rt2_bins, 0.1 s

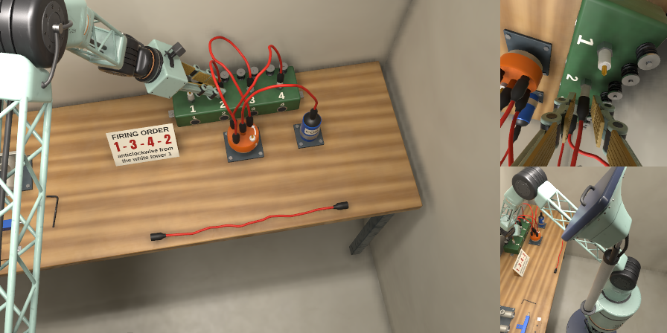R 815 459 136, 60 -23 -76, 33 94 -2, 30. Base. Camera 405 -205 1438, 24 29 -93, 77 -64 0

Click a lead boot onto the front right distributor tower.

0 125 129 131 128 128 128 212 128 128 128
